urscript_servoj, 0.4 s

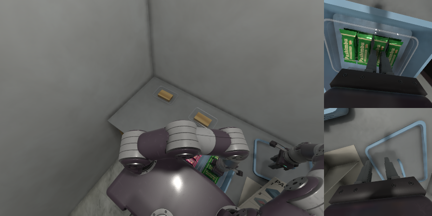R joints 22 58 25 63 -1 33 71, 502 -374 133, 0 -1 -100, 100 -5 0, 38. L joints -53 62 32 70 0 15 141, 306 -135 51, 0 0 -100, -100 4 0, 13. Torso joints 824. Base. Camera 1 39 938, 45 33 -83, 58 -81 0
servoj([0.3915, 1.0201, 0.4333, 1.0993, -0.0146, 0.5833, 1.2378]) # right
rq_move(152) # right
servoj([-0.9222, 1.0851, 0.5514, 1.2289, 0.0000, 0.2701, 2.4576]) # left
rq_move(218) # left
set_torso([0.824])
set_base([0.000, 0.000, 0.0000])

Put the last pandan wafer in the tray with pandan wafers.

servoj([0.3916, 1.0193, 0.4337, 1.1001, -0.0146, 0.5828, 1.2376]) # right
servoj([-0.9216, 1.0518, 0.5572, 1.2550, -0.0001, 0.2717, 2.4572]) # left
set_base([0.000, 0.000, -0.0001])
